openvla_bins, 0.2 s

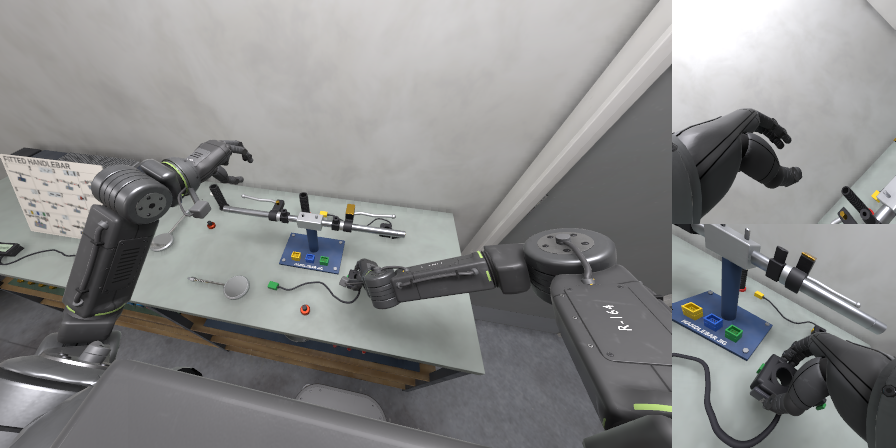R 63 165 674, -27 59 76, 22 -73 65, 43, tips 13 10 105, 19 65 105, 5 65 105, -9 34 48, -18 34 44. L -204 -121 490, 28 5 96, -33 94 5, 34, tips 12 -16 105, 20 -62 106, 5 -63 105, -8 -34 55, -18 -33 49. Base. Head 11 50. Camera 719, 0 -64 -76

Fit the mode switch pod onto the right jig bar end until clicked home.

129 110 106 128 108 147 89 128 128 128 128 128 128 128 128 128 128 128 128 128 128 128 128 128 128 128 128 128 105 128 128 128 128 128 128 128 128 128 128 128 128 128 128 128 128 128 128 128 128
